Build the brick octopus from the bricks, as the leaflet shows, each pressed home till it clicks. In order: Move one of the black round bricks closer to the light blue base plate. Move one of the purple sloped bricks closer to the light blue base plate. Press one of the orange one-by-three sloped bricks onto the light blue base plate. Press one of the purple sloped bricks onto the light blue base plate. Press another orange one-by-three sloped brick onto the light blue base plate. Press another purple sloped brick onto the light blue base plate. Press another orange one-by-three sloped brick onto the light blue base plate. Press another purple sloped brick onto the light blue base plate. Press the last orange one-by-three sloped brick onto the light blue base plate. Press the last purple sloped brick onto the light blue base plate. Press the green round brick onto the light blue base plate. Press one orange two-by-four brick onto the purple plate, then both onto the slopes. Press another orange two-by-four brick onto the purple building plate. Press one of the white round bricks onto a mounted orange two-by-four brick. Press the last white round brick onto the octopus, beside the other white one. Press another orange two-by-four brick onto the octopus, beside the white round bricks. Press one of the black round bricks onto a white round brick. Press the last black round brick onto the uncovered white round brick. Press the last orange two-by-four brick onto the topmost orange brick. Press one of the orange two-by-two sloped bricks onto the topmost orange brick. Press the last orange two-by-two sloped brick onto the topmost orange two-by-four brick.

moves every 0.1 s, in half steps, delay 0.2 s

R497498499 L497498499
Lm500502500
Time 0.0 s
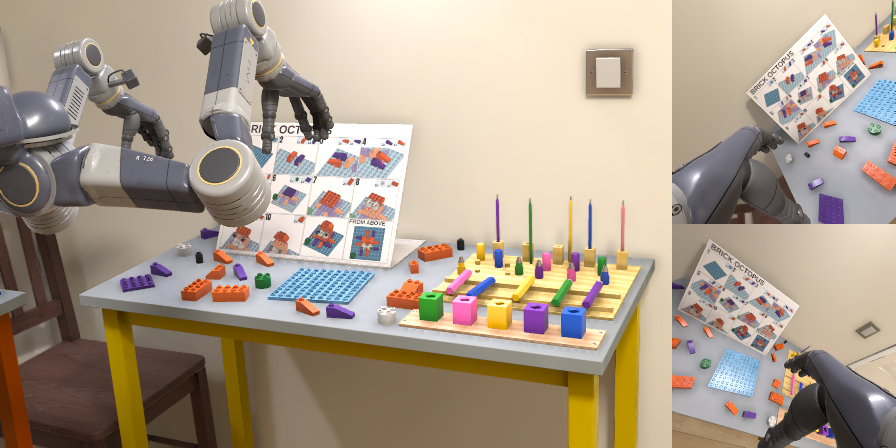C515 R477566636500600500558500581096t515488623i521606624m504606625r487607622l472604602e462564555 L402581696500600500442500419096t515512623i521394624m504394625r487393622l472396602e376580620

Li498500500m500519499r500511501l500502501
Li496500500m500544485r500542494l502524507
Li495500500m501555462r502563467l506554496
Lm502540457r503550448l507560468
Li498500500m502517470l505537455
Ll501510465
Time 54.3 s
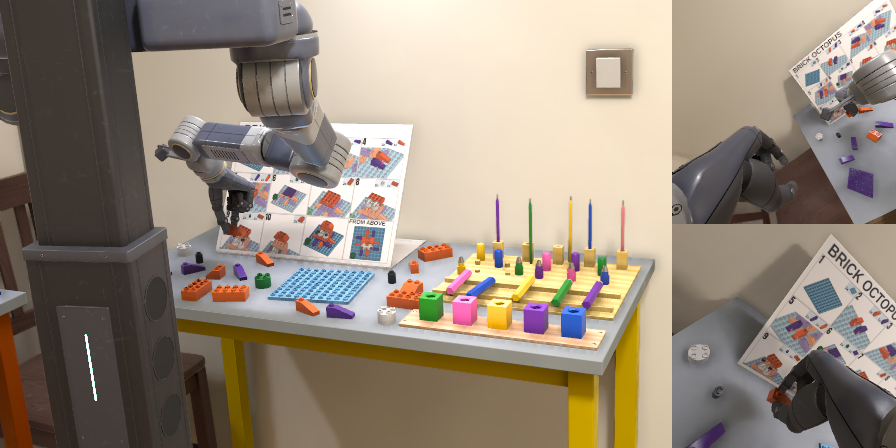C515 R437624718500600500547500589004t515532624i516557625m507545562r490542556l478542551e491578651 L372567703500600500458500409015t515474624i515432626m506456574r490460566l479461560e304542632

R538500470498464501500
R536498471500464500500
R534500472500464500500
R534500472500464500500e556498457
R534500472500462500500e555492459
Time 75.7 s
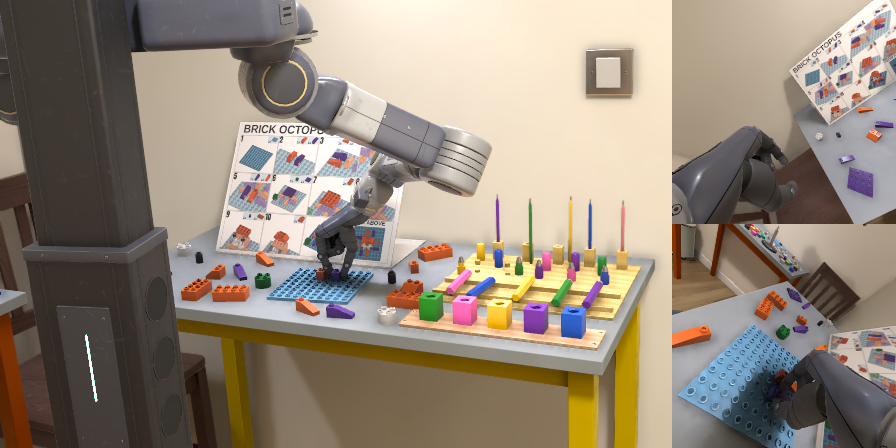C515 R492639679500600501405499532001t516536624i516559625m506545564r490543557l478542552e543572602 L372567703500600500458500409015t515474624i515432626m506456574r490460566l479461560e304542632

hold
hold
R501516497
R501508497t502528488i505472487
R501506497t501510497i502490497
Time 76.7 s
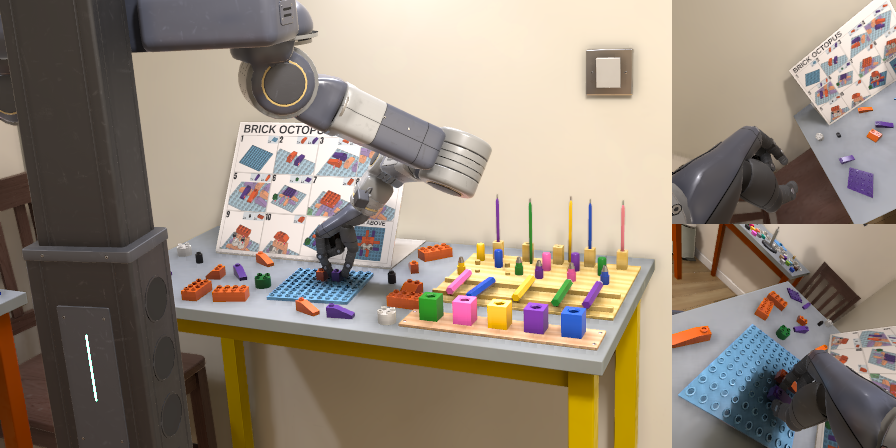C515 R492639679500600501405500532004t516533624i516560625m506545563r490543556l478542551e542573602 L372567703500600500458500409015t515474624i515432626m506456574r490460566l479461560e304542632

Rt500499500i500503500
Ri500504500
R502500499t500498500e504492505
R502494499t500499500i499504501
R501484497i499503501
R501474497
R501468497i500499500
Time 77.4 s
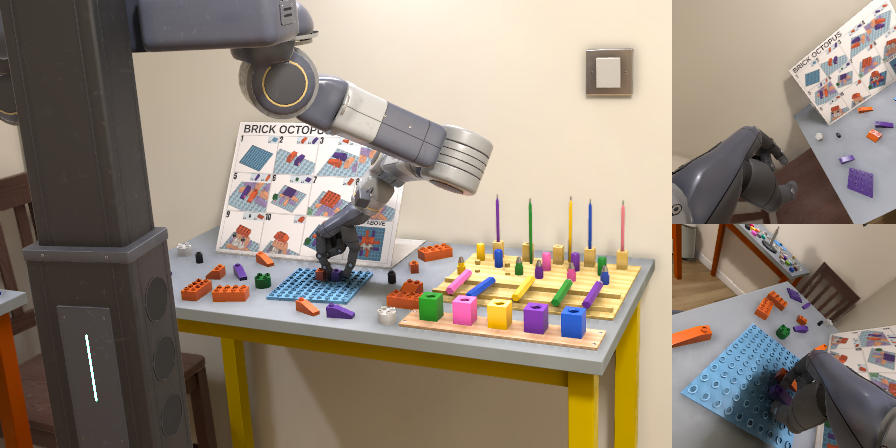C515 R492639679500600500405500532008t516531624i516564625m506545563r490543556l478542551e543572603 L372567703500600500458500409015t515474624i515432626m506456574r490460566l479461560e304542632

R499468498t500499500i500497500m500500502r500499502l500499501
R499474498i500498500m500499507r500498506l501498505
R502480499500502500500t499499501m500500506r500499504l500499504
R504478500498508501500t499499501m500500503r500497504l500499503
R509474501500516500500t499495500i500504500m500498504r500498503l500500502e509484490
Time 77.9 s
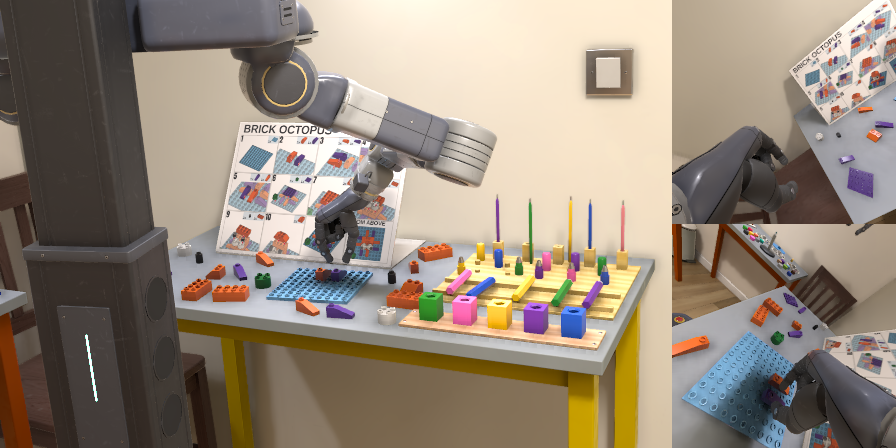C515 R492632679500600501405500532008t516531624i515564625m506544564r490542557l478541551e545568602 L372567703500600500458500409015t515474624i515432626m506456574r490460566l479461560e304542632

R513478501500526500500m500499504r500499503e509486479
R515486501500532500500m500499504r500500502l500500502e506492476
R518492502500536500500t500499500r500500502e505494474
R519494504500536500500m500501502r500500502l500500502
R517494504500536500500r500501501
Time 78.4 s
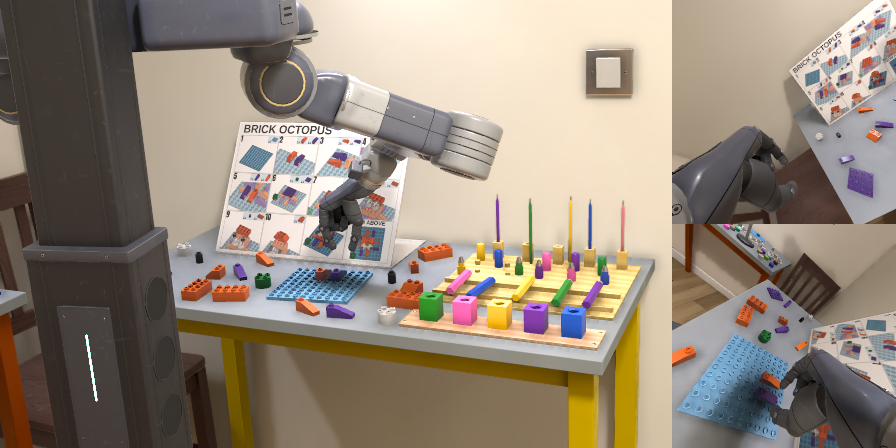C515 R495626680500600500413500549014t515526624i515568625m506543572r490540564l478540557e547565598 L372567703500600500458500409015t515474624i515432626m506456574r490460566l479461560e304542632

R517496504502536499500
R519496504502536499500l501499501
R518498502500538500500
R516498502500538500500e501498485
R516498502500536500500e499500487
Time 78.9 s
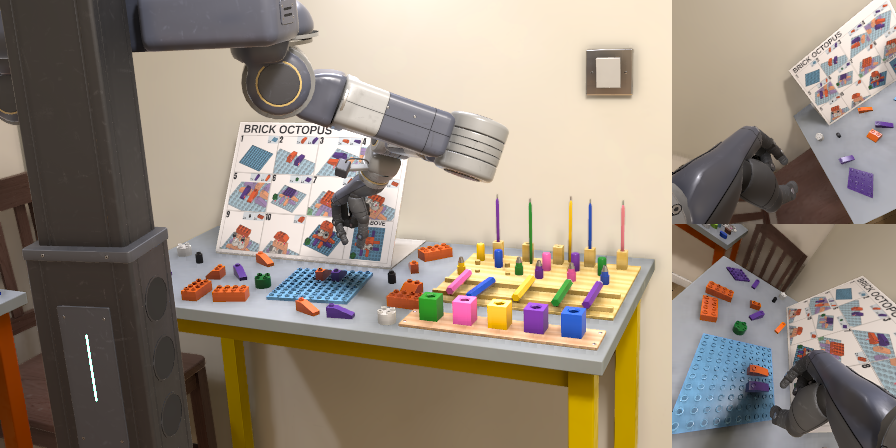C515 R500624681500600500435500576015t515525624i515568625m506543574r490540566l478540559e547565591 L372567703500600500458500409015t515474624i515432626m506456574r490460566l479461560e304542632

R516498502500536500500e496508489
R516500502500538500500e493516488
R516500502500538500500
R516498502500536500500
R516498502500536500500
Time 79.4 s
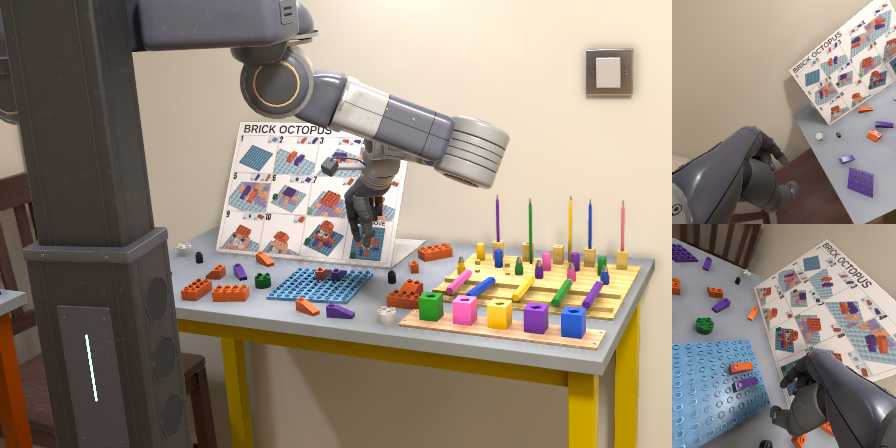C515 R504624682500600500463500593015t515525624i515568625m506543574r490540566l479539559e547566587 L372567703500600500458500409015t515474624i515432626m506456574r490460566l479461560e304542632

R514498503500538500500
R514498503500538500500
R516500502500536500500
R514500503500536500500
R514498503499536498500
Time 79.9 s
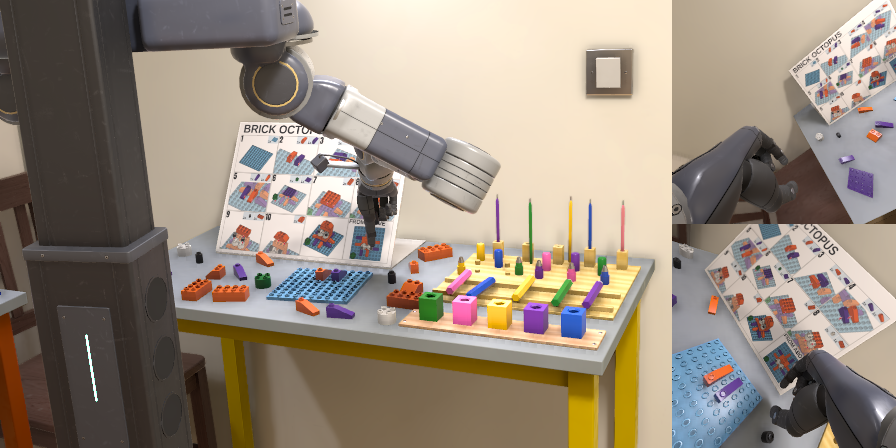C515 R509624684500600500502500600015t515525624i515568625m506543574r490540566l479539559e542575586 L372567703500600500458500409015t515474624i515432626m506456574r490460566l479461560e304542632

R516498502499536498500
R516500502500536500500
R516500502502538499500e486518518
R513500501500538500500
R516498502500536500500
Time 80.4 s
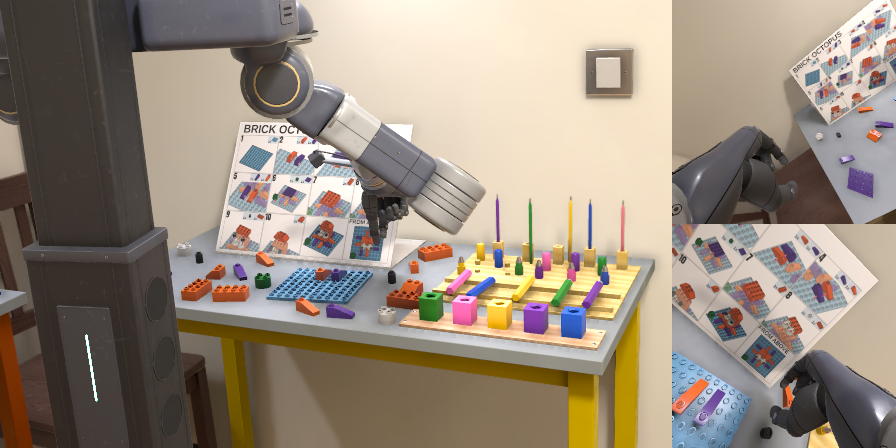C515 R514624685500600500536500593015t515525624i515568625m506543574r490540566l479539559e537582588 L372567703500600500458500409015t515474624i515432626m506456574r490460566l479461560e304542632

R516498502500536500500
R516498502499536498500
R516500502499536498500
R516500502500536500500
R516500502500536500500e491504533
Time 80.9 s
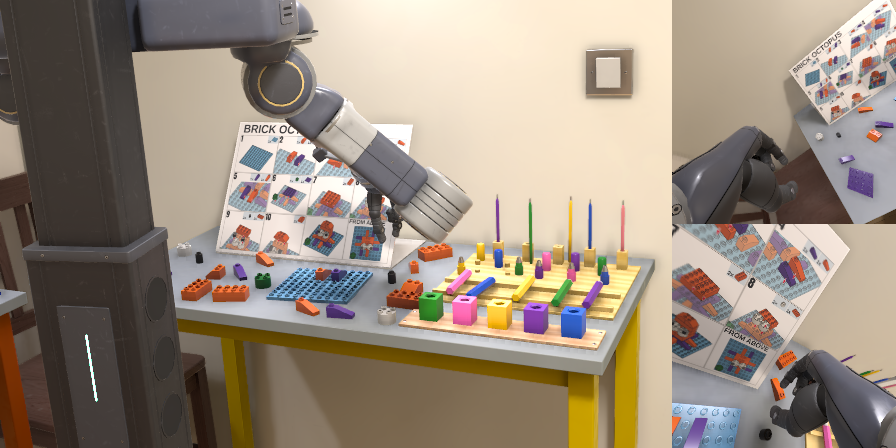C515 R518624686500600500567500575015t515525624i515568625m506543574r490540566l479539559e532587595 L372567703500600500458500409015t515474624i515432626m506456574r490460566l479461560e304542632

R517498504500536500500e494500534
R519498504500536500500e492500535
R518502502500536500500
R519502504499538498500
R519504504499538498500
